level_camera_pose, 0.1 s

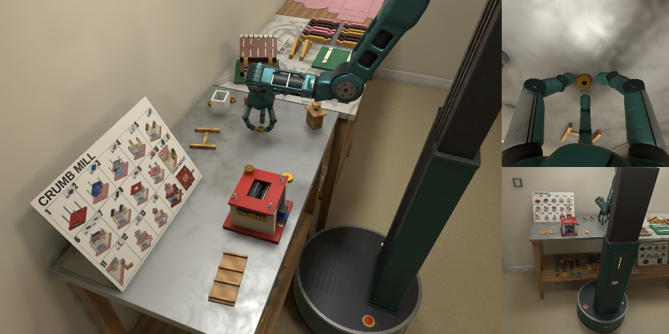R 32 809 1065, 1 100 0, -20 0 -98, 39, tips 0 -28 153, 24 14 153, -24 14 153. Base. Camera 1700, 0 69 72, 100 0 0
R508702516501600500480500402039t500500500i500500500m500500500 B500500500

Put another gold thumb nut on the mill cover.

R508705516500600500480500402039
